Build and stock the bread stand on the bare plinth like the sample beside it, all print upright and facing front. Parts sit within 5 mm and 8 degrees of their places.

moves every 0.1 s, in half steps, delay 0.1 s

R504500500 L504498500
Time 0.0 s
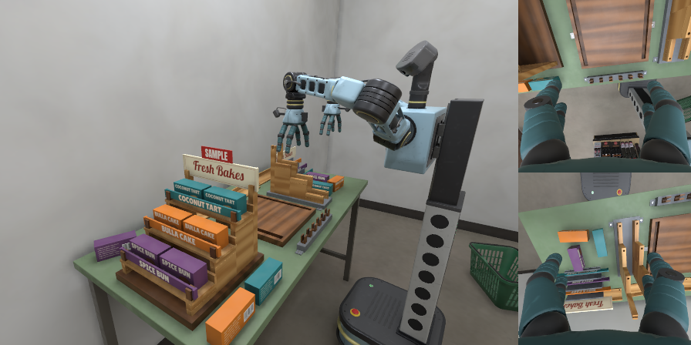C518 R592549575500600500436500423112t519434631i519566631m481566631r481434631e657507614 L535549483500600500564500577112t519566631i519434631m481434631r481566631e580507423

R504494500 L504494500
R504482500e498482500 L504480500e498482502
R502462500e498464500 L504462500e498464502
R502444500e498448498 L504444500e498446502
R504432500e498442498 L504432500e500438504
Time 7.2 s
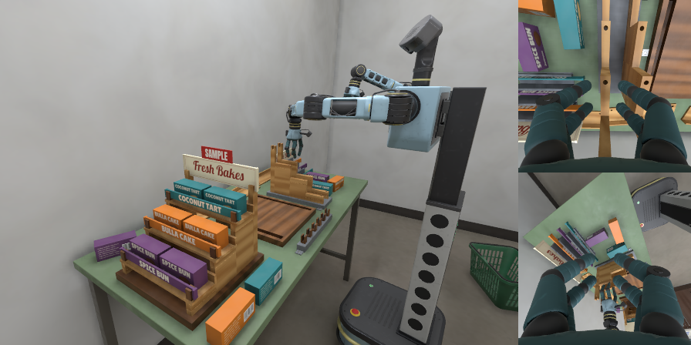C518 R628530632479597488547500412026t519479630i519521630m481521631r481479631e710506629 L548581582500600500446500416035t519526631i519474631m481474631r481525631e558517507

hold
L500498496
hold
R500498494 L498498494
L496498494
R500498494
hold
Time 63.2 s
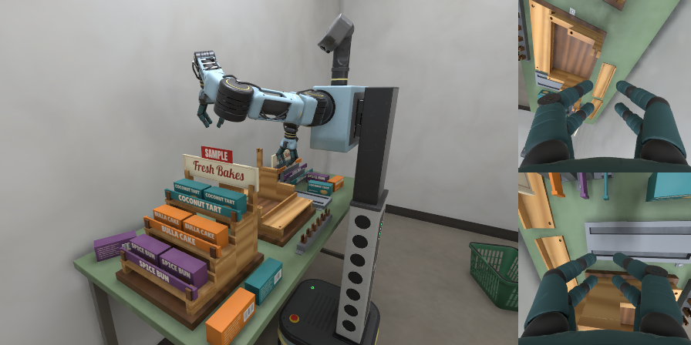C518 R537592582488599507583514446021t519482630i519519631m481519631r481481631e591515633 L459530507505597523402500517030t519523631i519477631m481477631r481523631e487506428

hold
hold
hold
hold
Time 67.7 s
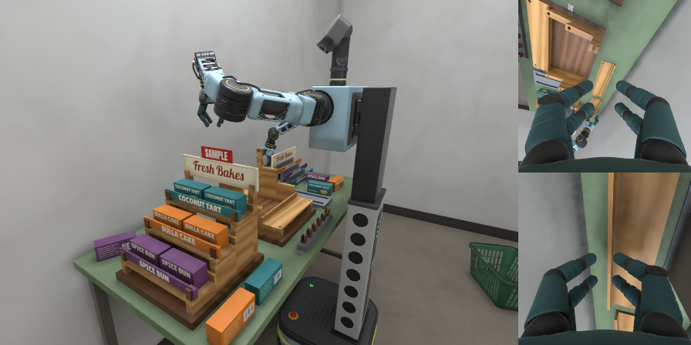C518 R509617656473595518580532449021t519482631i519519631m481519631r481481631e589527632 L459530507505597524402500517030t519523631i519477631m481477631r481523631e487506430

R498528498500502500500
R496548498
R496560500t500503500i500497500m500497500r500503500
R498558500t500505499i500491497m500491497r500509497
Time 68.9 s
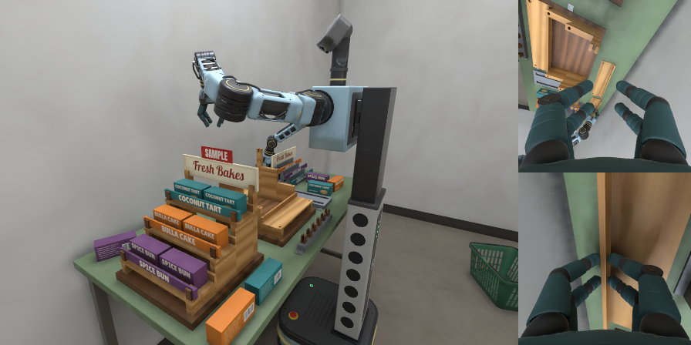C518 R507630656473595518579532448009t519488631i519513630m481513630r481487630e583534629 L459530507505597524402500517030t519523631i519477631m481477631r481523631e487506430

Rt500521487i500465479m500465479r500535479
Rt500523486i500465477m500465476r500535477
Rt500522487i500467478
Rm500467477
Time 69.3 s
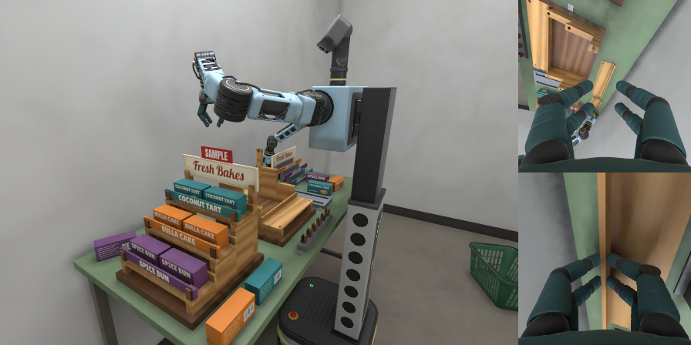C518 R507630656473595518579532448002t519490629i519508629m481509629r481490629e583534629 L459530507505597524402500517030t519523631i519477631m481477631r481523631e487506430

Rr500534476
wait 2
R502482500
R502462500
R502432500
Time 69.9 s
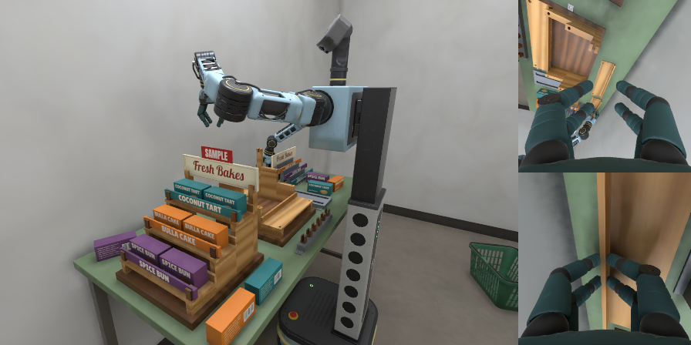C518 R507629656473595517579532448002t519490629i519508629m481509629r481491629e583534629 L459530507505597524402500517030t519523631i519477631m481477631r481523631e487506430

R502406498e526446522
R502378492e532436524
R502356486t500518490i500465475m500464473r500530479e538432522
R504342476e544428518
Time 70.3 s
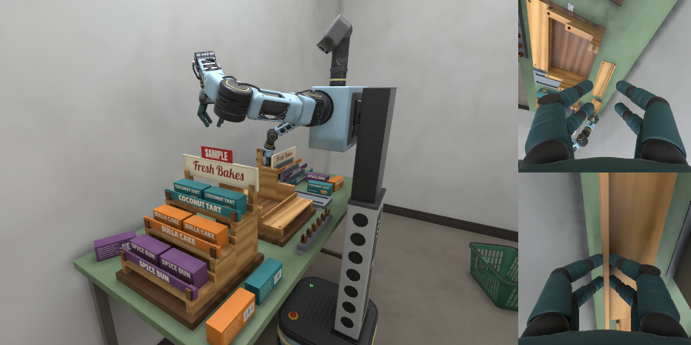C518 R507616656473595518579533448001t519493628i519510630m481511631r481494628e588527632 L459530507505597524402500517030t519523631i519477631m481477631r481523631e487507430

R504336468
R504336456498500498500
R504340444
R506346430496500496500
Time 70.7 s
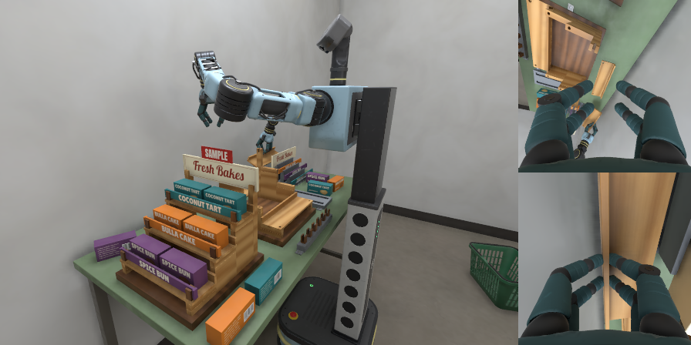C518 R507591651473594518579533448001t519493628i519510630m481511631r481494628e595515635 L459530507505597524402500517030t519523631i519477631m481477631r481523631e487506430

R506354416e510450498
R508366400496498494500t500517492i500464474m500463472r500529481e496446494
R509378384
R511394370496498494500
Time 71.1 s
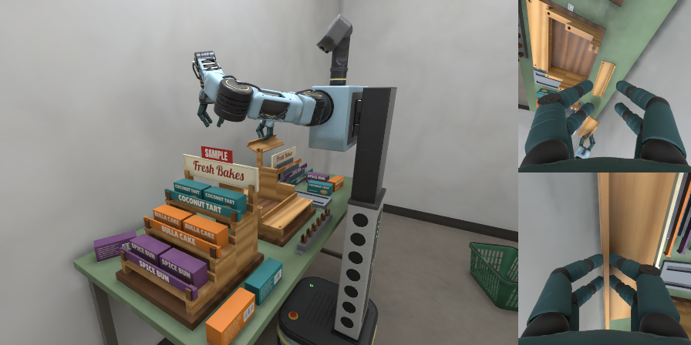C518 R508568639474595517579531447001t519493628i519510630m481511631r481494628e599507635 L459530507505597524402500517030t519523631i519477631m481477631r481523631e487506430

R515412358496500492500
R519432348496500492500
R525450344494500492500
R535470340494500492500e456466482
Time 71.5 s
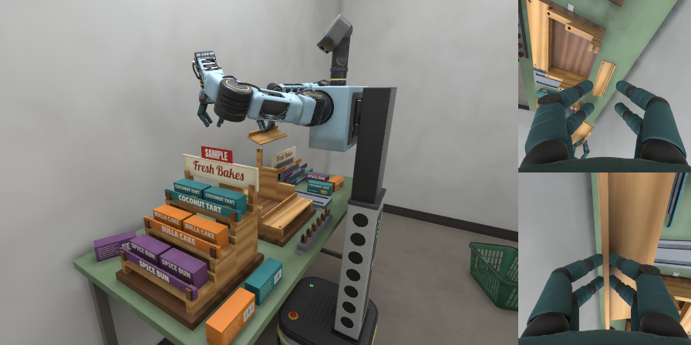C518 R510553617477596515580528447001t518493628i519510630m481511631r481493628e595500633 L459530507505597524402500517030t519523631i519477631m481477631r481523631e487506430

R547490342492498490500e454470480
R559514348492498490500e454478480
R569534354492498488500i500464473m500463471e452488482
R567544356492500490500e440492476
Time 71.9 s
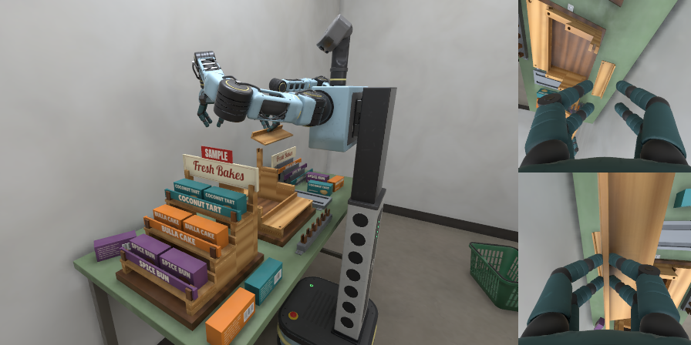C518 R516550592481597513582523447001t518493628i519510630m481511631r481493628e588496630 L459530506505597524402500517030t519523631i519477631m481477631r481523631e487506430

R557546352492500490500e420492464
R541538344492500490500
R525528338494500490500
R511520334494498492500
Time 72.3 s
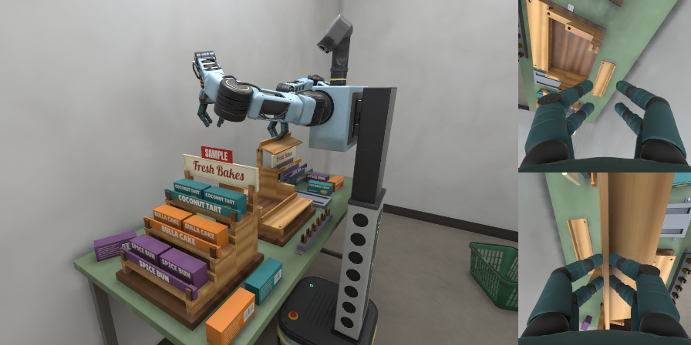C518 R526558565487599509583516446001t518493628i519510630m481511631r481493628e571493622 L459530507505597524402500517030t519523631i519477631m481477631r481523631e487506430

R499518332494498494500e380494391
R489522332494498494500t500516492i500464472m500462470e385502375
R481532336494500494500e397512368
R473550344494500494500r500528482e409530368
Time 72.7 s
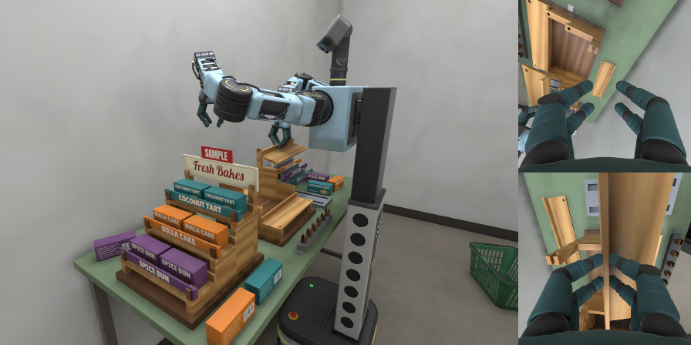C518 R525560542490599508584513447001t518493628i519510630m481511631r481493628e557492608 L459530506505597524402500517030t519523631i519477631m481477631r481523631e487506430

R463568358494500496500e425544374
R453594384494500496500e441558388
R446614412
R446622448
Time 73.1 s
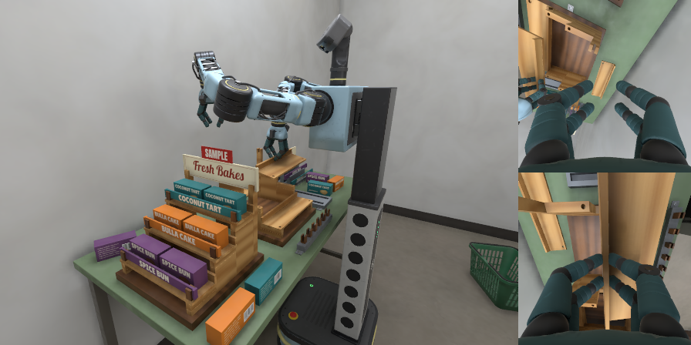C518 R519571519494600506584508446001t518492628i519510630m481510631r481493628e543498587 L459530506505597524402500517030t519523631i519477631m481477631r481523631e487506430

R452618476
R462598496
R472574504
R484546506
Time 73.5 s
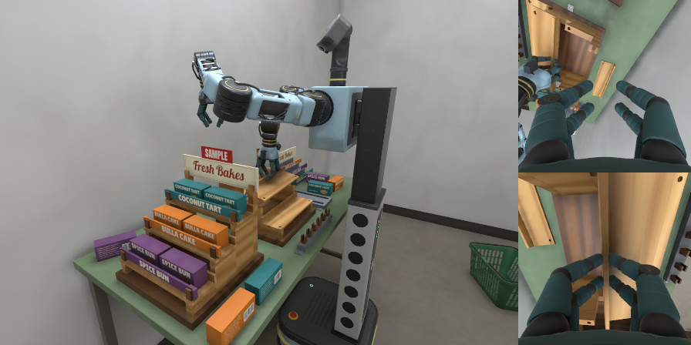C518 R511590512495600505584507446001t518492628i519510630m481510631r481493628e539509578 L459530506505597524402500517030t519523631i519477631m481477631r481523631e487506430

Rt500515493i500464471m500462468
hold
hold
R502498500498500500500
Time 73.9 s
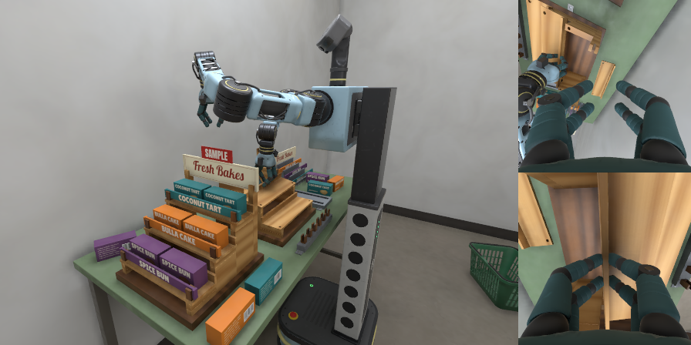C518 R508596513494600504584507446001t518492628i519510630m481510630r481493628e539513577 L459530506505597524402500517030t519523631i519477631m481477631r481523631e487506430

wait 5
R504498502
hold
Rt500515494m500462468r500528483
R504498502
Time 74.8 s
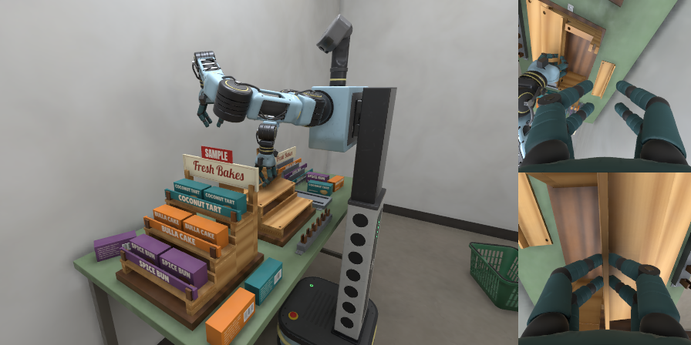C518 R508596513494600504584507446001t518492628i519510630m481510630r481493628e539513577 L459530506505597524402500517030t519523631i519477631m481477631r481523631e487506430

hold
hold
R504498502500500498500
R502500502496500492500
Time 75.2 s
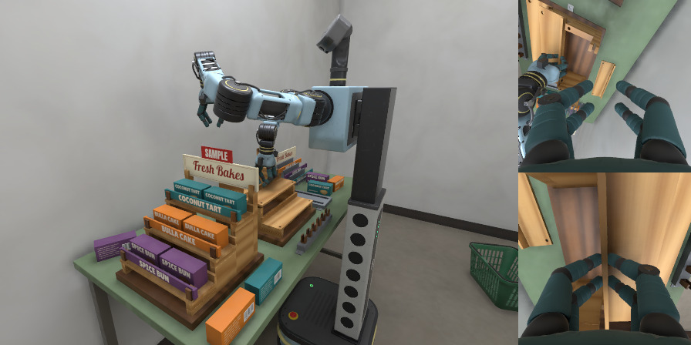C518 R509596513494600504584507446001t518491630i519509630m481510630r481492629e539513578 L459530506505597524402500517030t519523631i519477631m481477631r481523631e487506430

R500500504492502486500
R496502506488502482500
R496502508488502482500
R496504506490502486500
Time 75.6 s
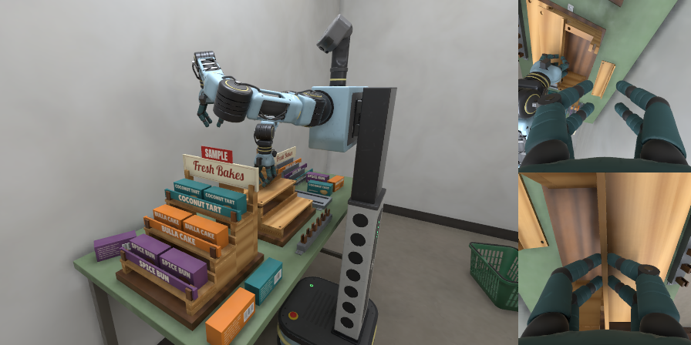C518 R508596514500600501584500445001t518491630i519509630m481510630r481492629e539515579 L459530506505597524402500517030t519523631i519477631m481477631r481523631e487506430

R498506504
R498508504
R498508504e500504498
R498508504e498500492
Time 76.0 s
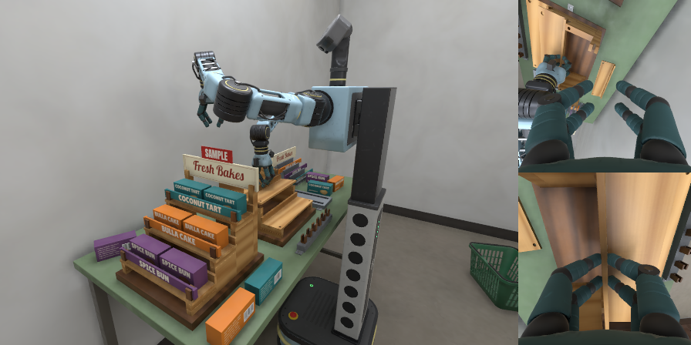C518 R508597514506600496583493445001t518491630i519509629m481510630r481492629e539518580 L459530506505597524402500517030t519523631i519477631m481477631r481523631e487506430

R500510502
R502510502
hold
hold
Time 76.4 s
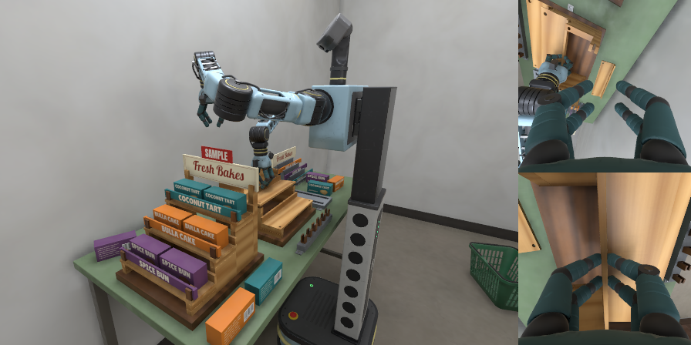C518 R507599515506600496583493445001t518491630i519509629m481509630r481492629e539518579 L459530506505597524402500517030t519523631i519477631m481477631r481523631e487506430

R502498500
R502490500
R502482500
R502480500
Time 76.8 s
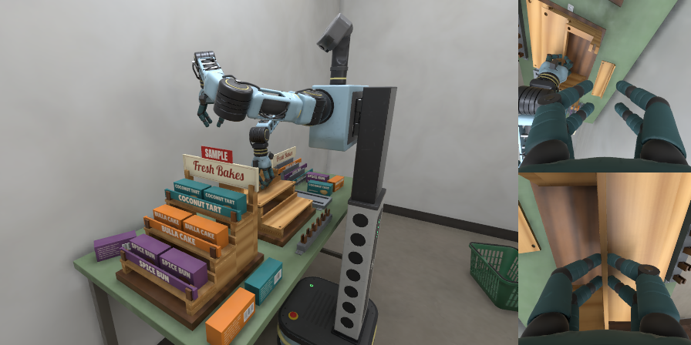C518 R507599515506600496583493445001t518491630i519509629m481509630r481492629e539518580 L459530506505597524402500517030t519523631i519477631m481477631r481523631e487506430

hold
hold
hold
hold
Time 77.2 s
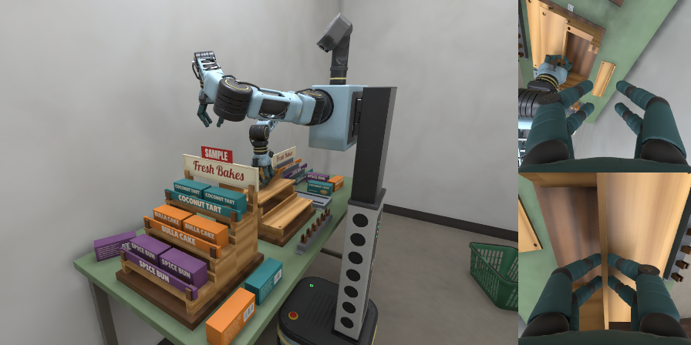C518 R507597515506600496583493445001t518491630i519508629m481509630r481492629e539517580 L459530506505597524402500517030t519523631i519477631m481477631r481523631e487506430

hold
R504496500504498504500t500517492r500530481
R506494500506498510500
R508492500508500514500
R506494498510500514500
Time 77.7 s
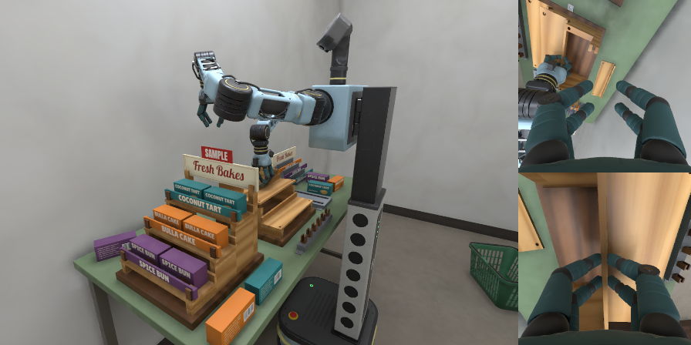C518 R507597515504600498583495445001t518491630i519509629m481509630r481492629e539516579 L459530506505597524402500517030t519523631i519477631m481477631r481523631e487506430

R506498498508500510500
R504506500
R504510500
R504512502
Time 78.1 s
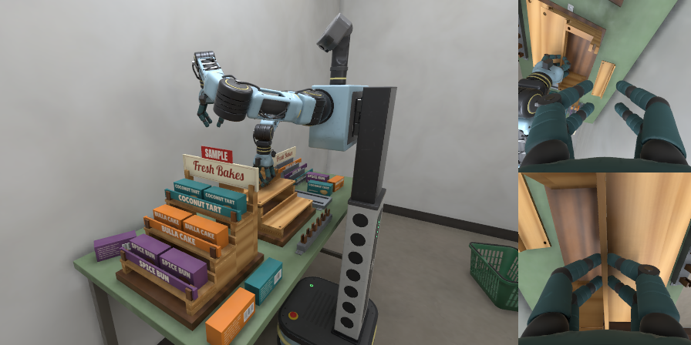C518 R507597514498600502583503445001t518491630i519508629m481509630r481492629e539514578 L459530506505597524402500517030t519523631i519477631m481477631r481523631e487506430

R504512500
R504512500
R502508500e500512498
Re500512500
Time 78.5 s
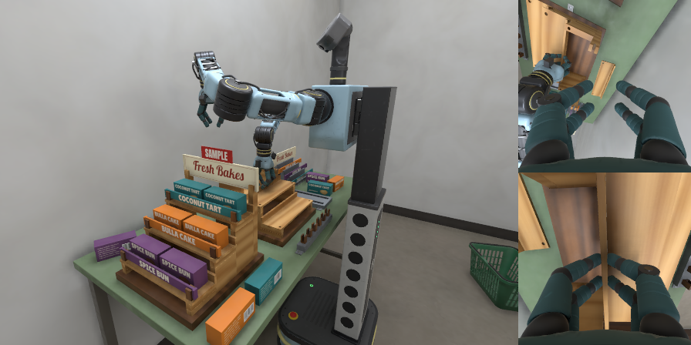C518 R507599514498600502583503445001t518491630i519508629m481509630r481492629e539516578 L459530506505597524402500517030t519523631i519477631m481477631r481523631e487506430

hold
hold
hold
hold
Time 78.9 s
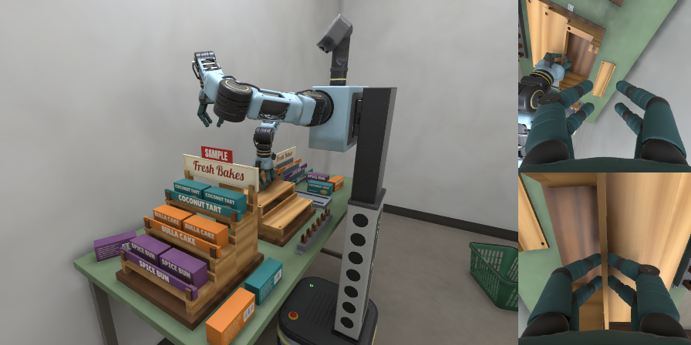C518 R507599514498600502583503445002t518491630i519509629m481509630r481492629e539517578 L459530506505597524402500517030t519523631i519477631m481477631r481523631e487506430

Rt500509496i500480488m500478487r500516492
Rt500501500i500501500m500501500r500501500
Rt500498500i500502500m500502500r500498500
Rt500496500i500504500m500504500r500496500
Rt500496500
hold
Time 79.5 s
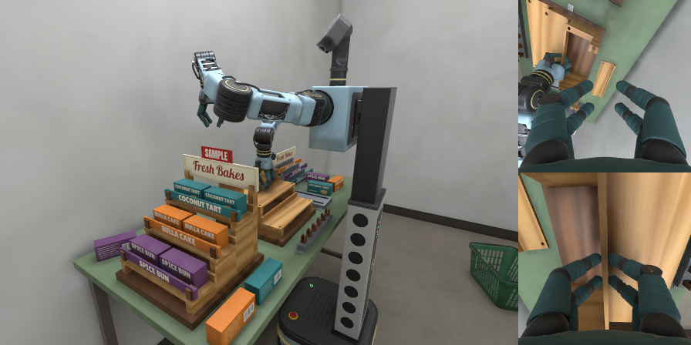C518 R507599514498600502583503445008t518488630i519512630m481513630r481489630e539517578 L459530506505597524402500517030t519523631i519477631m481477631r481523631e487506430

R504500500t500498500i500502500r500497500
Rt500498501i500503501m500502501r500497501
R504492502t500498501i500503501m500502501r500496501
R502476502t500498501m500503501
R502450502t500496500i500504501m500504500r500496501
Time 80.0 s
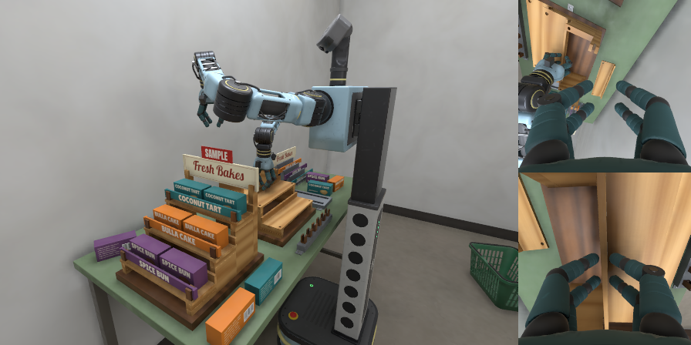C518 R507599514498600502583503445014t518485631i519515630m481515631r481485630e539517578 L459530506505597524402500517030t519523631i519477631m481477631r481523631e487506430

R500424504t500497500
R492402516500500502500
R480386534m500501500
R464386560502498504500r500499500e516444544
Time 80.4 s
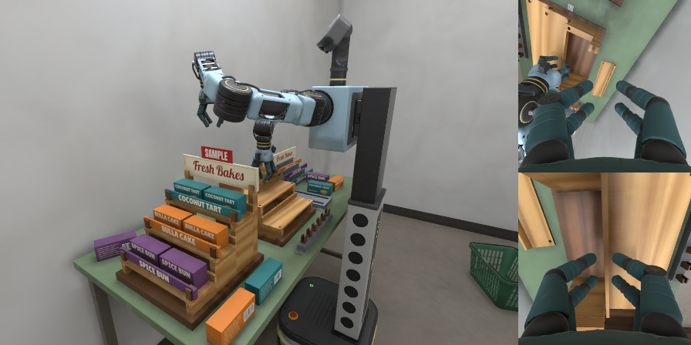C518 R506587516497600502583503445021t518481631i519518631m481518631r481482631e540510582 L459530506505597524402500517030t519523631i519477631m481477631r481523631e487506430

R448396586504498504500e520448550
R436412608504498506500e524458556
R429430622504498506500e526470558
R433444632504496508500e530478562
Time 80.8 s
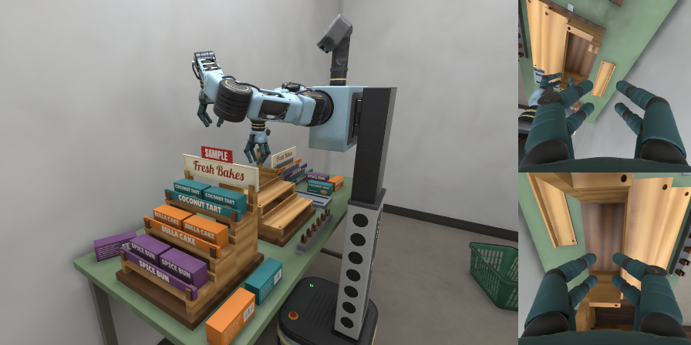C518 R499572527495600503584506446021t518481631i519519631m481519631r481481631e542504589 L459530506505597524402500517030t519523631i519477631m481477631r481523631e487506430

R441454640506494512500e532484564
R451468646508494514500e538488568
R457486650508494516500e540496568
R461510652510494516500e540506564
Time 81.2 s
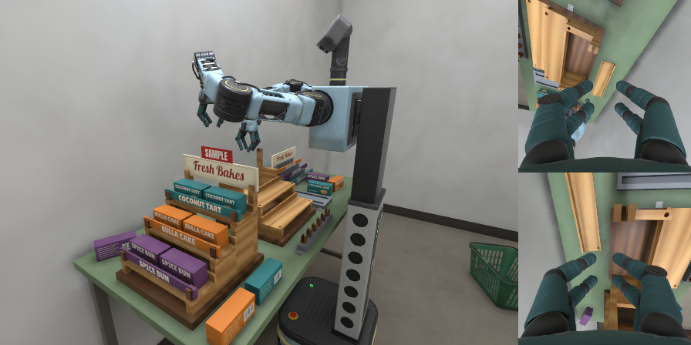C518 R488564549490599505585512448021t518481631i519519631m481519631r481481631e548500600 L459530506505597524402500517030t519523631i519477631m481477631r481523631e487506430

R463536648510494516500e536520558
R465564634510494514500e528532546
R469592616510494514500
R474618596508496512500
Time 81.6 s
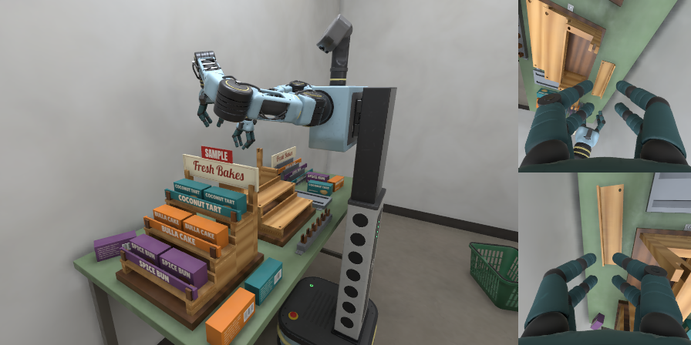C518 R481568573481598510585521452021t518481631i519519631m481519631r481481631e554503610 L459530506505597524402500517030t519523631i519477631m481477631r481523631e487506430

R480636574508496512500
R488648554506496510500
R492652538506496510500e490578490
R498646524e488576482
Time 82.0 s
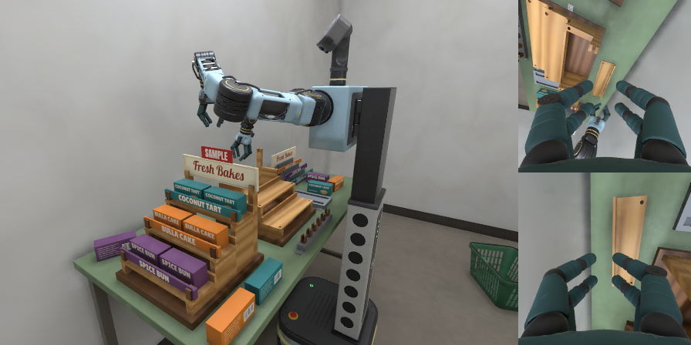C518 R476588587475596513585528455021t518481631i519519631m481519631r481481631e556513613 L459530506505597524402500517030t519523631i519477631m481477631r481523631e487506430

R500632514504498506500e488568476
R502606504e490556476
R504578500
R504550496500500504500
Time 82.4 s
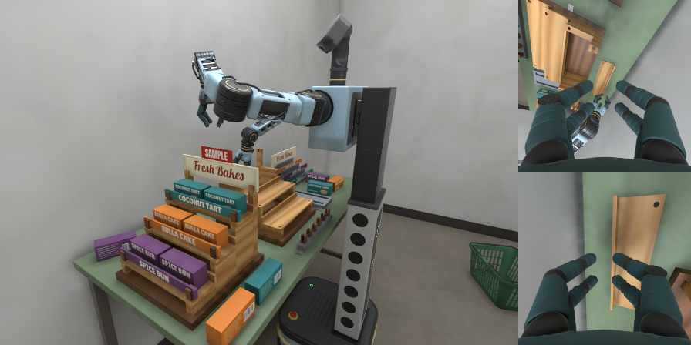C518 R475612591473595515585531457021t518481631i519519631m481519631r481481631e553526609 L459530506505597524402500517030t519523631i519477631m481477631r481523631e487506430

R502526498
hold
R502504500
hold
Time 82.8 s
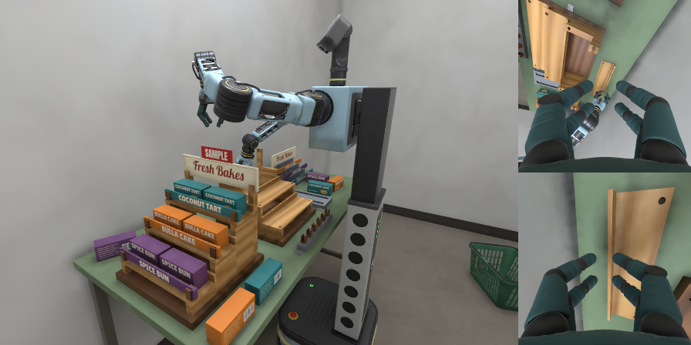C518 R475617590471595515584532457021t518481631i519519631m481519631r481481631e553528608 L459530506505597524402500517030t519523631i519477631m481477631r481523631e487506430

hold
hold
R502512500
R500528502
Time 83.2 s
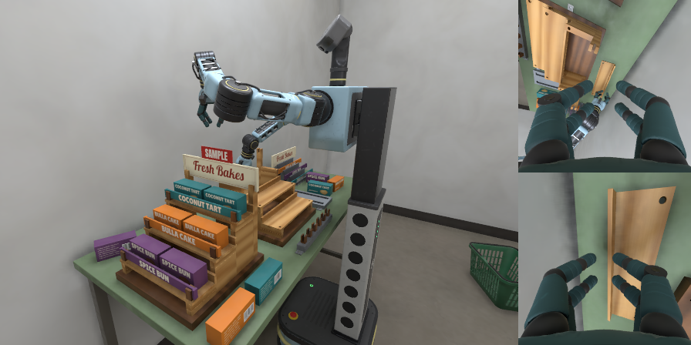C518 R475617590471595515584532456021t518481631i519519631m481519631r481481631e553528608 L459530506505597524402500517030t519523631i519477631m481477631r481523631e487506430

R500548502500498500500
R498558502t500503500i500497500m500497500r500503500
R498556502t500505498i500491497m500492497r500508497
R498546502t500503500i500497500m500497500r500503500
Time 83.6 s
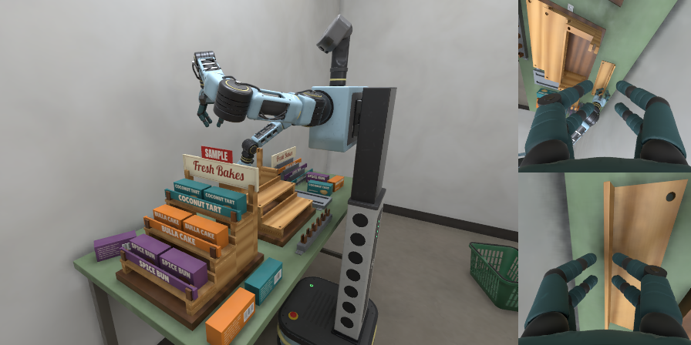C518 R475626591472595515584532457017t518484631i519516631m481516630r481483631e552534605 L459530506505597524402500517030t519523631i519477631m481477631r481523631e487506430

R500528502t500506498i500490496m500491497r500510497
Rt500498501i500502501m500503501r500498501
Rt500505499i500492498m500493498r500508498
Rt500502501i500504502m500500502r500496502
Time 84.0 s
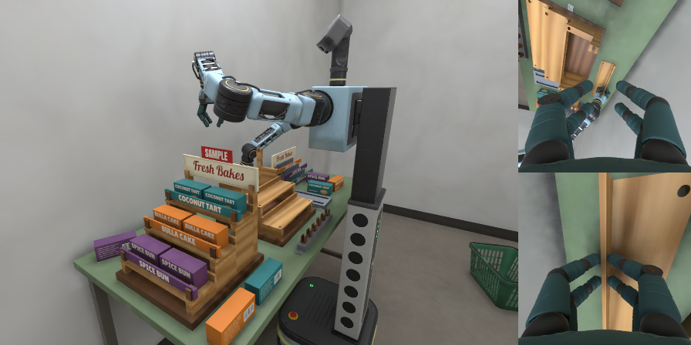C518 R474630591471595515584532457010t518486630i519512629m481512629r481487630e552536603 L459530506505597524402500517030t519523631i519477631m481477631r481523631e487506430

R504500500t500503501
Rt500498501i500501501m500503502r500499501
Rt500508496i500485494m500487494r500515494
Rt500519490i500469483m500472484r500531483
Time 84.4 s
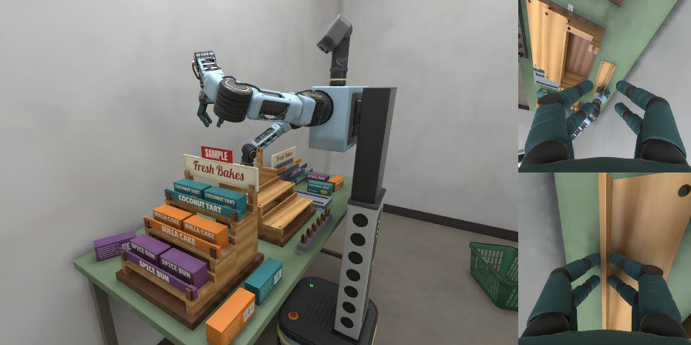C518 R474630591471595515584532457010t518487631i519513631m481512631r481486631e552537603 L459530506505597524402500517030t519523631i519477631m481477631r481523631e487506430

Rt500525485i500463475m500464475r500537475
Ri500466476m500467477
Ri500467477m500468478
Rm500469478
hold
